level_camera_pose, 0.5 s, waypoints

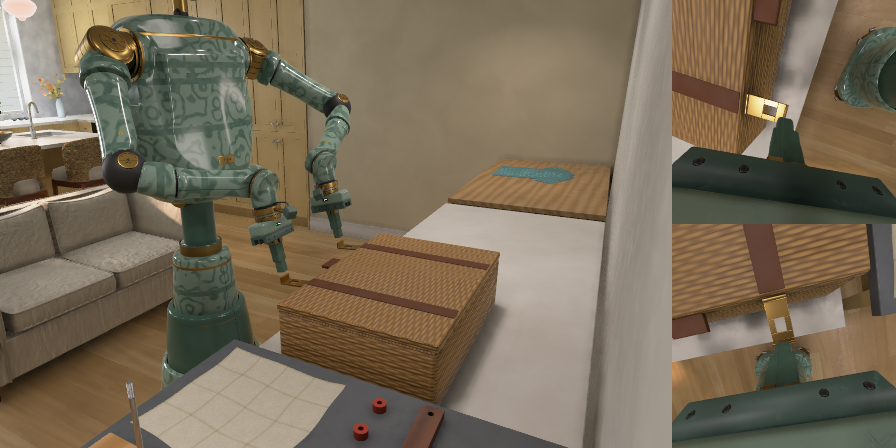R -139 449 1083, 22 97 -13, -49 0 -87, 0. L 0 447 1328, 22 97 -12, -85 26 47, 0. Base. Camera 1405, 0 30 95, 100 1 0
R465612521522597487451500413000 L500612582522597488415526547000 B500500500

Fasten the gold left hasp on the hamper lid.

R466615520523596487452500413000 L501615582524596487416527546000
